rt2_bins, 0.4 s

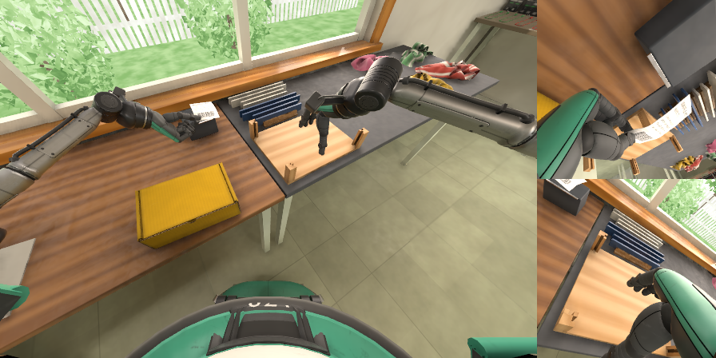R 517 -123 953, 1 5 -100, 95 33 2, 96, tips 15 -12 123, 21 106 124, 4 106 125, -13 107 122, -28 103 103. L 622 229 934, 53 -85 -5, 2 -4 100, 0, tips 15 -44 123, 17 -52 125, 6 -45 63, -10 -43 56, -22 -42 51. Base. Head 0 48. Camera 126 0 1296, 58 0 -82, 0 -100 0

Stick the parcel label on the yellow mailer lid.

0 128 128 128 128 128 128 0 128 128 128 128 128 128 128 128 128 128 128 128 128 128 128 85 75 137 134 133 102 255 128 128 128 128 128 128 128 128 128 128 128 128 128 128 128 128 128 128 128 128
